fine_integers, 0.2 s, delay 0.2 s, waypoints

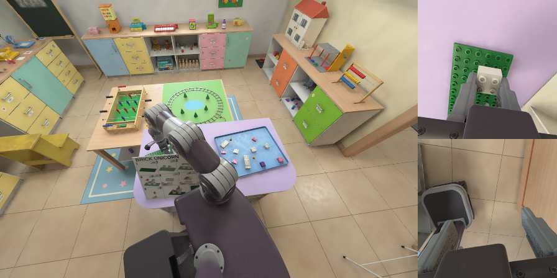R 321 -432 1032, 0 0 -100, 0 -100 0, 94. L -96 615 834, 1 -1 -100, 3 -100 1, 30. Base. Head 65 56. Camera -31 66 1673, 24 51 -83, 91 -42 0
32102,-43162,103196,-31403,-5,13,9400,-9562,61500,83366,31304,404,207,3041,0,0,0,11342,9753

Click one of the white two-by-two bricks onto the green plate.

32155,-43175,103171,-31409,-5,17,9400,-12100,62684,81366,31336,268,93,17,-6,10,1,11270,9743
